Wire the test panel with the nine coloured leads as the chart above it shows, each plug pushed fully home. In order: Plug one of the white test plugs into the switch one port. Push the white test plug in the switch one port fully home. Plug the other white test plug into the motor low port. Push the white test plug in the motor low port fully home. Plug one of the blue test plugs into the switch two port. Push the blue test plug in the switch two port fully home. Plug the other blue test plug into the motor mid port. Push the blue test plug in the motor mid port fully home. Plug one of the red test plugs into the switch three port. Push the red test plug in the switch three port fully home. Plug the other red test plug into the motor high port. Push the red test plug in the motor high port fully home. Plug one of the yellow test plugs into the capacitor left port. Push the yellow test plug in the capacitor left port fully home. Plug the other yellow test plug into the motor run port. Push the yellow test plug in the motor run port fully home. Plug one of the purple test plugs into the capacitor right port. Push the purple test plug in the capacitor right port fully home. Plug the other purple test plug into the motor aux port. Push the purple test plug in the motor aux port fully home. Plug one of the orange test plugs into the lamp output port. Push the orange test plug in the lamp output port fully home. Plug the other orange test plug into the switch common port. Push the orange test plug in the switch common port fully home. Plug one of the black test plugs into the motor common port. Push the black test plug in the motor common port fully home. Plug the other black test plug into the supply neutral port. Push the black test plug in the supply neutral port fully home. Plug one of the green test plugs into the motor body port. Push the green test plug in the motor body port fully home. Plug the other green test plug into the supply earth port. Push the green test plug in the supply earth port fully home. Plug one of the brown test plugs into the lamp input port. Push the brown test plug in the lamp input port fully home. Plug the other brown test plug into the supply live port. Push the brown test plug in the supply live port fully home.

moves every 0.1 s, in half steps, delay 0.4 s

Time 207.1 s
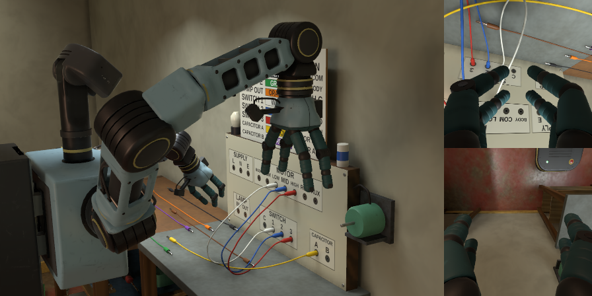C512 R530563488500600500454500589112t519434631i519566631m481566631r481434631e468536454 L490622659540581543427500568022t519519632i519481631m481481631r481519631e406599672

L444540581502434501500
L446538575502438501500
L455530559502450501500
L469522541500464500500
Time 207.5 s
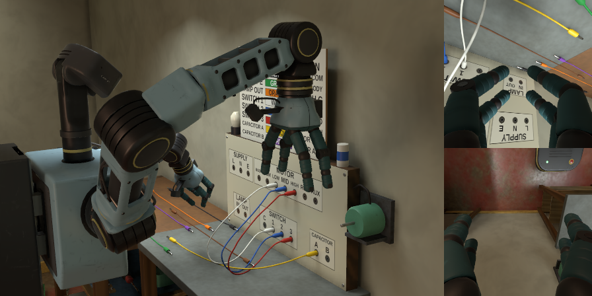C512 R530563488500600500454500589112t519434631i519566631m481566631r481434631e468536454 L480628674527582551411501546022t519519632i519481631m481481631r481519631e395597673

L480512523
L490504510500490500500
L496500502
hold
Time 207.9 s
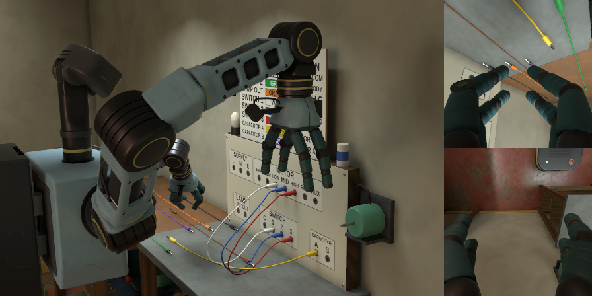C512 R530563489500600500454500589112t519434631i519566631m481566631r481434631e468536454 L471634686508582557401500515022t519519632i519481631m481481631r481519631e393597673

hold
hold
hold
hold
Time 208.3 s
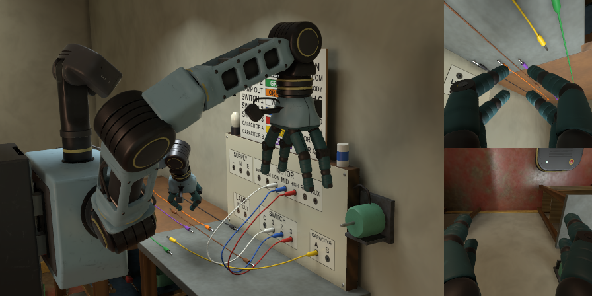C512 R530563488500600500454500589112t519434631i519566631m481566631r481434631e468536454 L470635688505582557400500508022t519519632i519481631m481481631r481519631e392597673

L500500497
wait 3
L490506510504492501500
L480516523510478500500
L462534544517458500500
L447548563525440504500e514516498
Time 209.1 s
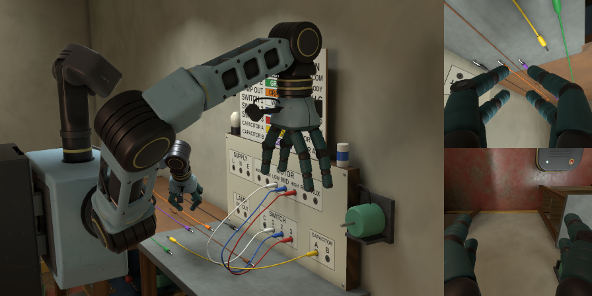C512 R530563488500600500454500589112t519434631i519566631m481566631r481434631e468536454 L470635688505582557400500508022t519519632i519481631m481481631r481519631e393598673

L438560576531428506500
L434568581531426509500
L442572574527436508500
L453572559520452507500
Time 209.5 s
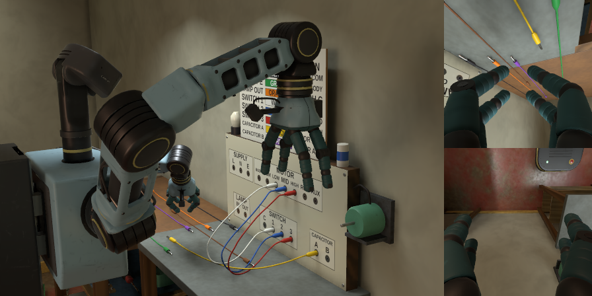C512 R530563488500600500454500589112t519434631i519566631m481566631r481434631e468536454 L466638693495579562400500493022t519519632i519481631m481481631r481519631e393599672

L467560537514472505500
L479546522
L490526510
hold
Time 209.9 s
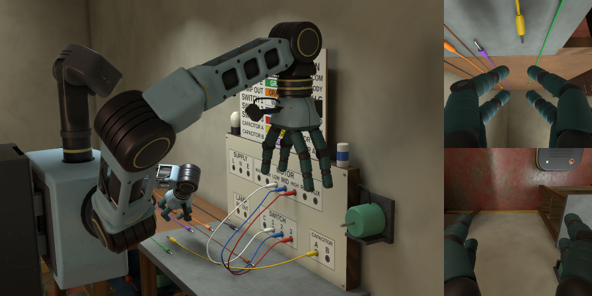C512 R530563489500600500454500589112t519434631i519566631m481566631r481434631e468536454 L456650706467568566411499455022t519519632i519481631m481481631r481519631e397603672

hold
L498500499
hold
hold
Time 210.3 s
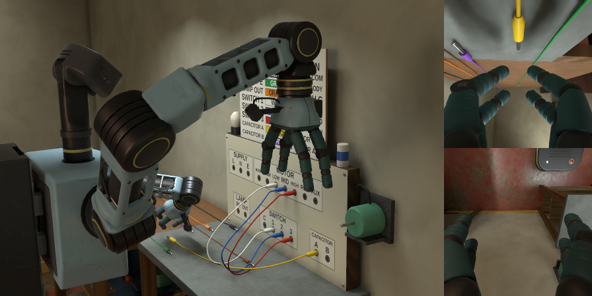C512 R530563489500600500454500589112t519434631i519566631m481566631r481434631e468536454 L452657710459564565415500447022t519519632i519481631m481481631r481519631e399607671

B500496500
B501485500
B501473500
B501468500
B501474500
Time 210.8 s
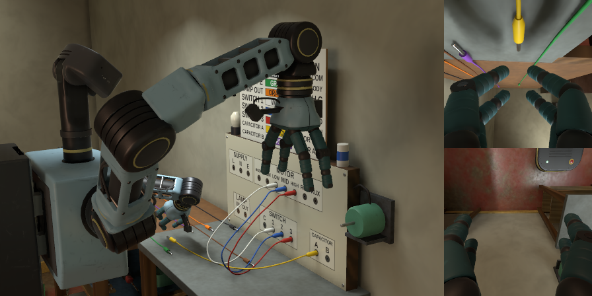C512 R530563489500600500454500589112t519434631i519566631m481566631r481434631e468536454 L452657710460564565415500448022t519519632i519481631m481481631r481519631e399607671

hold
hold
hold
hold
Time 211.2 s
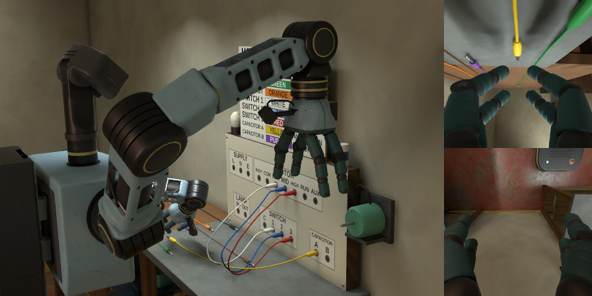C512 R536563478500600500454500589112t519434631i519566631m481566631r481434631e472537446 L458657699460564566415500448022t519519632i519481631m481481631r481519631e404607662

hold
hold
hold
hold
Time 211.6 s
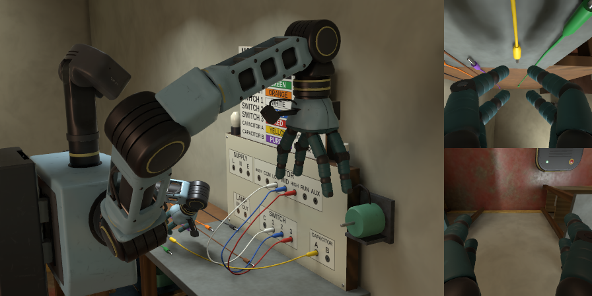C512 R535562479500600499454501589112t519434631i519566631m481566631r481434631e474536444 L458658700460564565415500447022t519519632i519481631m481481631r481519631e405607660

hold
hold
hold
hold
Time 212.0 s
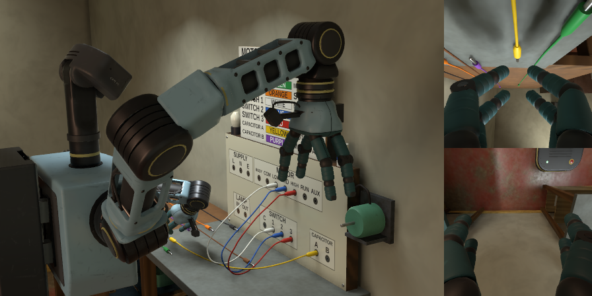C512 R536563477500600500454500589112t519434631i519566631m481566631r481434631e474536444 L459657698460564565415500448022t519519632i519481631m481481631r481519631e405607660

L498506503
L493518510
L490532517500498500500
L488542523
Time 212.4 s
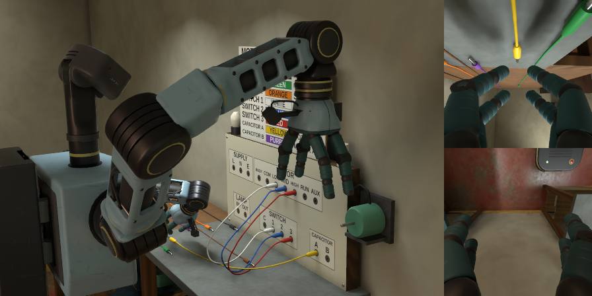C512 R536563478500600500454500589112t519434631i519566631m481566631r481434631e474536444 L458657699460564565415500448022t519519632i519481631m481481631r481519631e405607660

L488542519
L492536514t500496499i500503499m500503500r500497500
L494526508t500495498i500506498m500505498r500496499
L495518504t500497500i500503500m500503500r500497500
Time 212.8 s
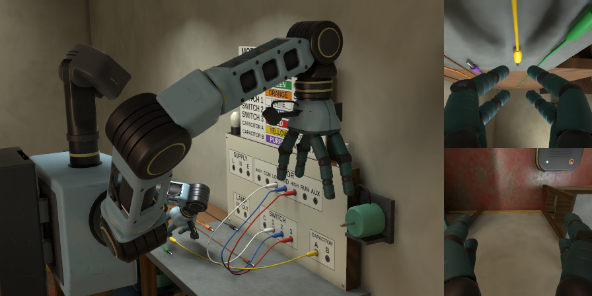C512 R536563478500600500454500589112t519434631i519566631m481566631r481434631e474536444 L457660701459564565415500447022t519519632i519481631m481481631r481519631e405607660

L497510500t500497499i500504499m500504499r500497499
Lt500501501i500499501m500499501r500501501
L498504499498500499500t500498499i500505499m500504499r500496499
Lt500495498i500510497m500508497r500491497
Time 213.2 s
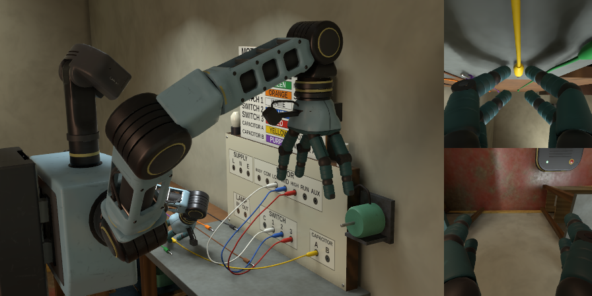C512 R536563478500600500454500589112t519434631i519566631m481566631r481434631e474536444 L456666703459564565415500447015t519515630i519484630m481484630r481516630e406609659

Lt500492497i500514495m500513495r500487495
Lt500493498i500514495r500489496
L497498500t500493498m500507497
L497490500i500513495r500494498
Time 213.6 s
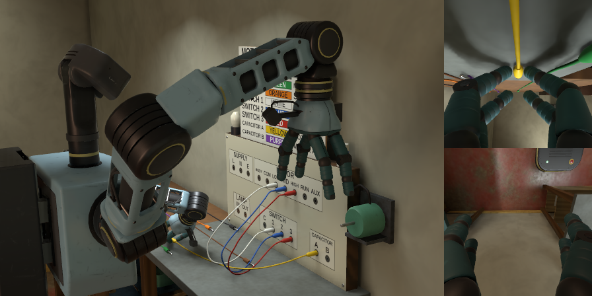C512 R536563477500600500454500589112t519434631i519566631m481566631r481434631e474536444 L456667703459564565415500447012t519514630i519485631m481487630r481514630e406610659

L497478500t500493498m500506498
L498466499t500494498i500510496m500504499r500496499
L498460499t500496499i500506498m500500501r500501500
L497458498t500497499i500504499m500498501r500502501
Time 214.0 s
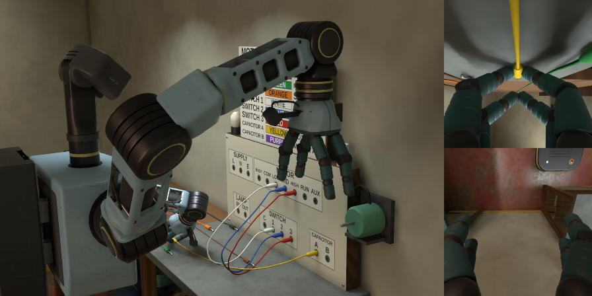C512 R536563477500600500454500589112t519434631i519566631m481566631r481434631e474536444 L456667703459565565415500447007t519511630i519488630m481494628r481506628e406610659

L498464499
L498472499t500497499
hold
Li500506498m500501500r500499500
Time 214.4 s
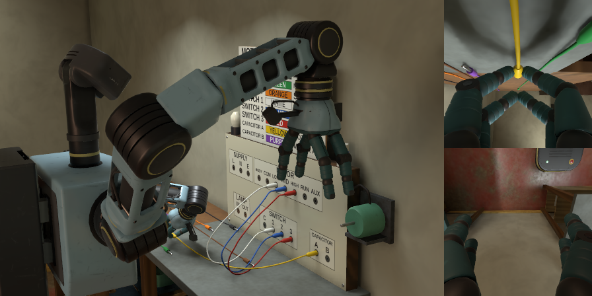C512 R536563478500600500454500589112t519434631i519566631m481566631r481434631e474536444 L456662703459565565415500447008t519512630i519488630m481493629r481507628e405608659

hold
hold
L502488494500504500500
L507476488500510500500
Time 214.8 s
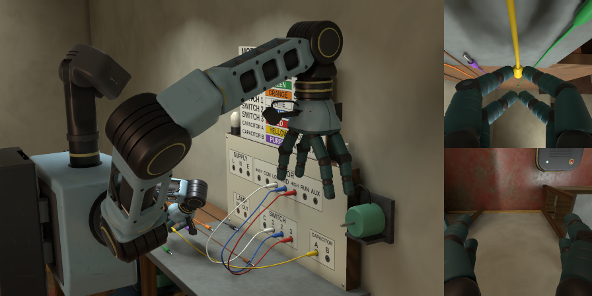C512 R536563478500600500454500589112t519434631i519566631m481566631r481434631e474536444 L456658703459565565415500447008t519512630i519487631m481492629r481508629e404606660

L514454475500522500500
L521436466500532500500
L531422456498542499500
L540416447498548499500t500495498i500507497m500502499r500498499
L549418442500552500500t500494498i500509496m500504498r500497498
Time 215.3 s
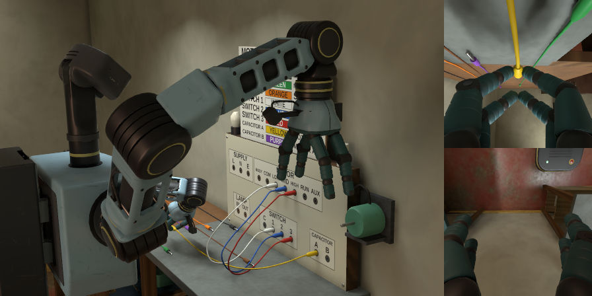C512 R536563478500600500454500589112t519434631i519566631m481566631r481434631e474536444 L457655702461565566414500450008t519512630i519488631m481493629r481508629e403606660

L556422439500552500500t500493498i500510496m500505498r500495498
L560426437500554500500t500493497i500512495m500506497r500494497
L562428434500554500500t500492497i500513495m500507497r500493497
L565432431500554500500r500493497
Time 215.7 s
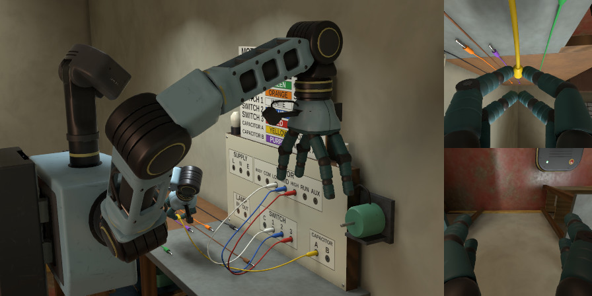C512 R536563478500600500454500589112t519434631i519566631m481566631r481434631e474536444 L463643695479565573404500472008t519512630i519488631m481493629r481508629e399601661

L566436429500554500500i500514494e520486503
L568442426500554500500
L569446425500554500500
L571450423500554500500
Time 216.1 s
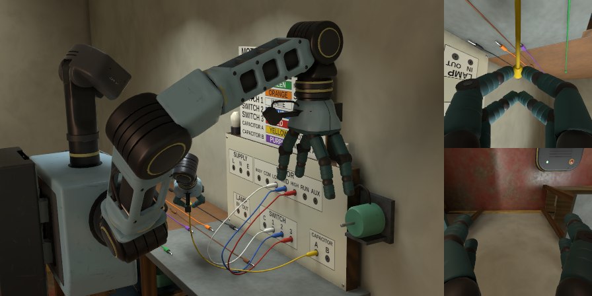C512 R536563478500600500454500589112t519434631i519566631m481566631r481434631e474536444 L474631685502565576400500502007t519511630i519488631m481494628r481506628e398598662

L570454420500552500500
L571458419500552500500
L573462417501550498500
L573466417500548497500
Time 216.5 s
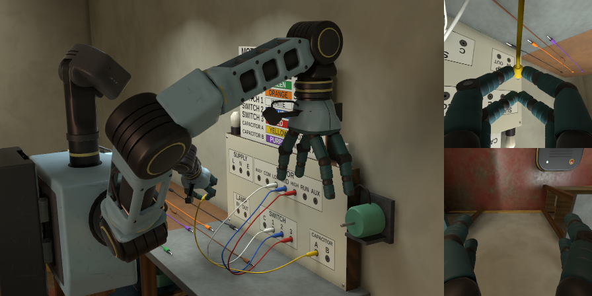C512 R536563478500600500454500589112t519434631i519566631m481566631r481434631e474536444 L486621673524565572405500532007t519511630i519488631m481494628r481506628e402597662

L573470417498546499500
L571476419498544499500
L573482420500540500500e560498490
L574488425501536498500e565502484
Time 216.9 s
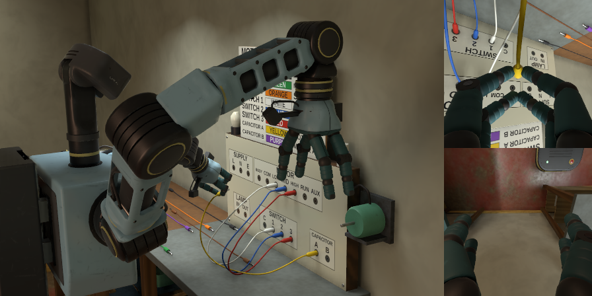C512 R536563478500600500454500589112t519434631i519566631m481566631r481434631e474536444 L499614659544565562419499558007t519511630i519488631m481494628r481506628e409597662

L576492429501532498500e563504483
L575498437498528499500
L575504447498526499500
L575508461498522499500
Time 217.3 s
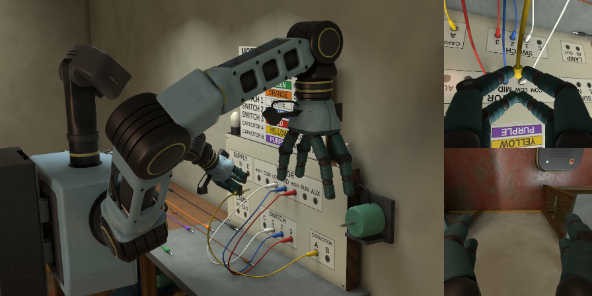C512 R536563478500600500454500589112t519434631i519566631m481566631r481434631e474536444 L512611645557565549435499576007t519511630i519488631m481494628r481506628e419598661

L574512478500518497500
L569512495500512497500
L562514507
L554512515500504500500
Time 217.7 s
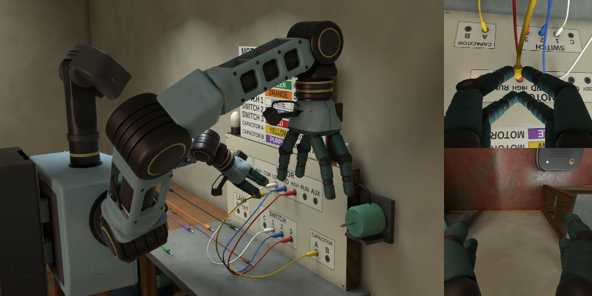C512 R536563477500600500454500589112t519434631i519566631m481566631r481434631e474536444 L525611635564566539448500586007t519511630i519488631m481494628r481506628e430599657

L546512519
L534508518
L521506516
L510502510
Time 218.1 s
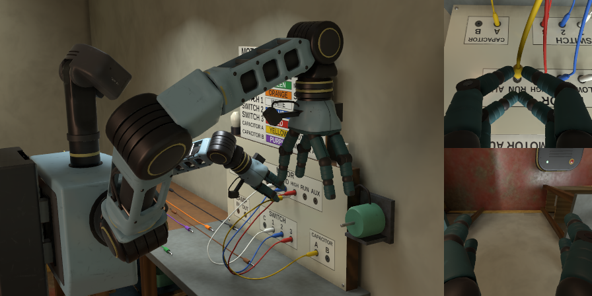C512 R536563477500600500454500589112t519434631i519566631m481566631r481434631e474536444 L537613634567565535454500589007t519511630i519488631m481494628r481506628e437600654

Lt500495498i500509497m500503499r500497499
Lt500497499i500505498m500499500r500501500
hold
hold
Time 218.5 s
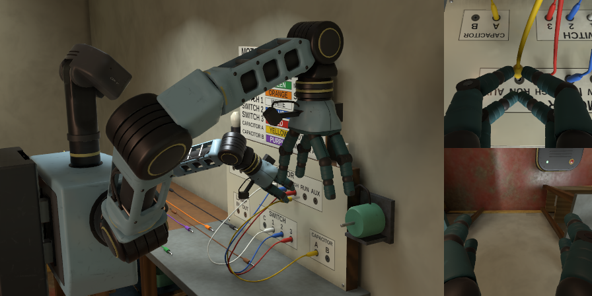C512 R536563477500600500454500589112t519434631i519566631m481566631r481434631e474536444 L543614636567566534455500589007t519511630i519488631m481494628r481506628e441600652

hold
hold
L496500502
hold
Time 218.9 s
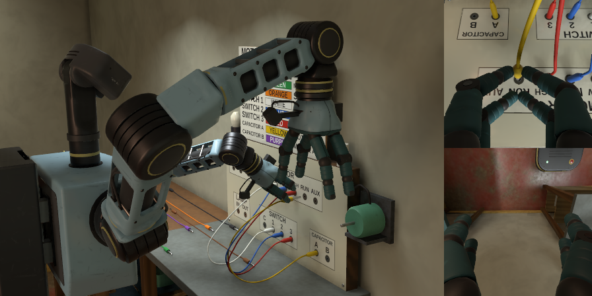C512 R536563477500600500454500589112t519434631i519566631m481566631r481434631e474536444 L543614637567566534455500589008t519512630i519487631m481493629r481508628e441600651

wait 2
L504498505499500502500
L511498508498498503500
L517498510498498503500
L519498512
L519498512
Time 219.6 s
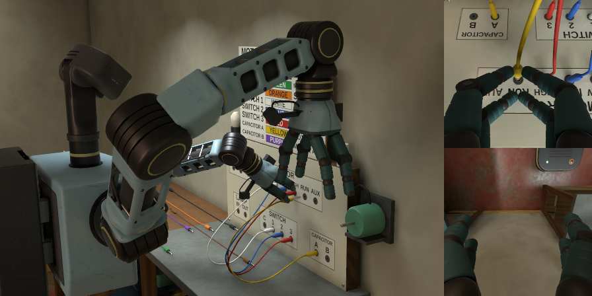C512 R536563477500600500454500589112t519434631i519566631m481566631r481434631e474536444 L543614637567566534455500589008t519512630i519487631m481493629r481508628e441600652

L519498512
L511500508503500492500
L506500505507500488500t500497499i500504498
L500500503507500488500t500499500i500501500
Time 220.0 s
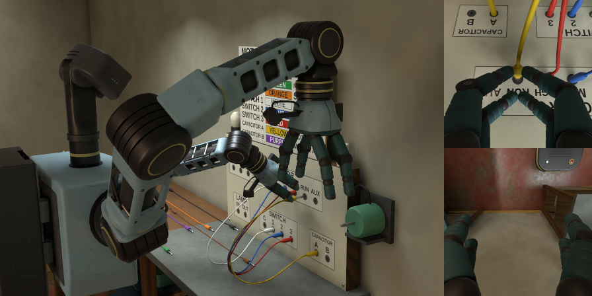C512 R536563477500600500454500589112t519434631i519566631m481566631r481434631e474536444 L546614638566567534454500589008t519512630i519487631m481493629r481508628e443599650

L499498502t500501500i500499500m500499500r500501500
Lt500503500i500497500m500496500r500504500
Lt500506500i500495500m500494500r500505500
Lt500505500r500505500
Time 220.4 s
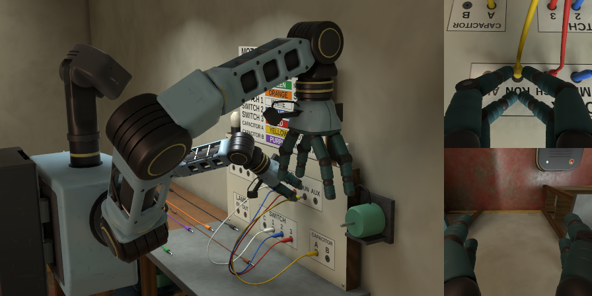C512 R536563477500600500454500589112t519434631i519566631m481566631r481434631e474536443 L549614640568564535454500589008t519512630i519487631m481493629r481508628e444600650

Lm500494501r500506501
Lt500502500i500498500m500494502r500505502
Lr500505502
Lt500501501m500496502
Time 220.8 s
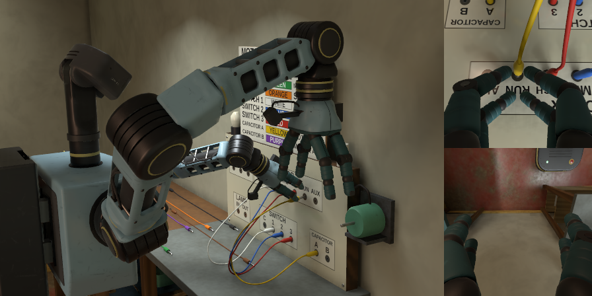C512 R536563477500600500454500589112t519434631i519566631m481566631r481434631e474536444 L549614640570562536454500589016t519516630i519484631m481489629r481511628e443600650

L498500499501500498500m500498501
L495500496504500491500
L491502496508500483500m500499500
L485506496512500474500
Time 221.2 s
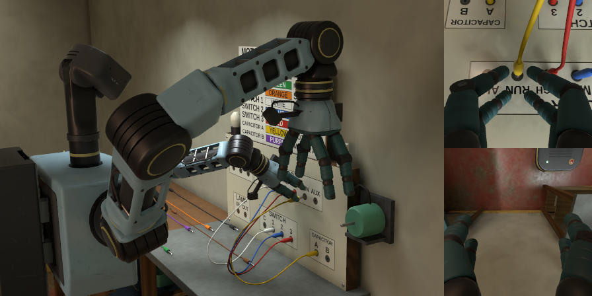C512 R536563477500600500454500589112t519434631i519566631m481566631r481434631e474536443 L549614640570562536454500589021t519518630i519481631m481483630r481517630e443600650

L484506495516500469500r500501501
L482506494516500469500
L483502492513502472500
L488502493510502480500
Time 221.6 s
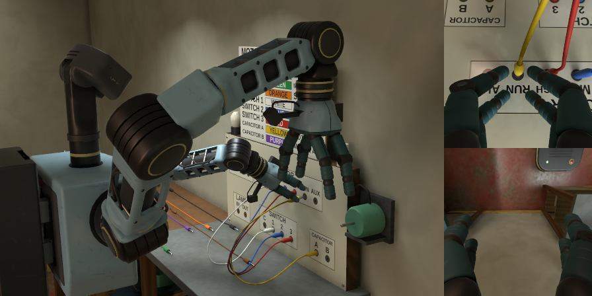C512 R536563477500600500454500589112t519434631i519566631m481566631r481434631e474536444 L548615639573557538454500589021t519519631i519481631m481481631r481518631e442601651

hold
hold
hold
hold
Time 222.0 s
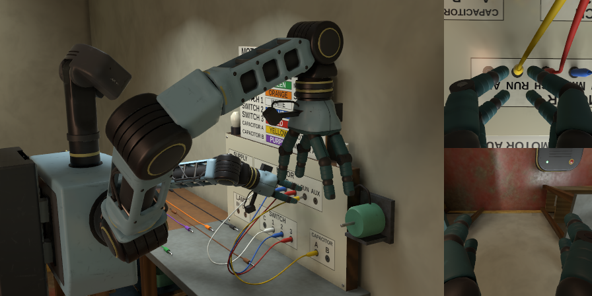C512 R536563477500600500454500589112t519434631i519566631m481566631r481434631e474536444 L546615639581541542454500589021t519519631i519481631m481481631r481519631e436606652

L492502501503500492500t500494500i500505500m500505500r500494500
L487506500505500486500
L486508499508500483500t500494500i500505500m500505500r500494500e481510506
L488504499508500483500t500494500i500505500m500505500r500494500
L491502498509500484500t500494500i500505500m500505500r500494500
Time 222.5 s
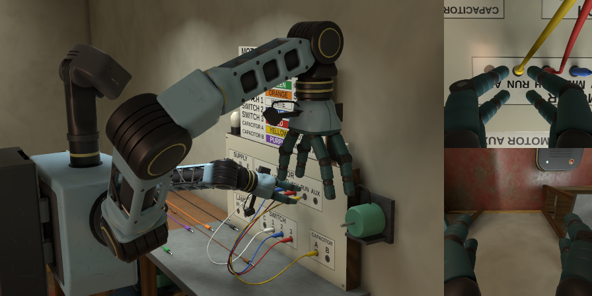C512 R536563477500600500454500589112t519434631i519566631m481566631r481434631e474536444 L546615638583537542454500589021t519519631i519481631m481481631r481519631e435607653

L494500498507500488500t500494499i500505500m500505500r500494499
L497500498506500489500t500499499i500500499m500505500r500494499
L497500500503500492500i500500499m500505500
L497500500m500505500r500497500
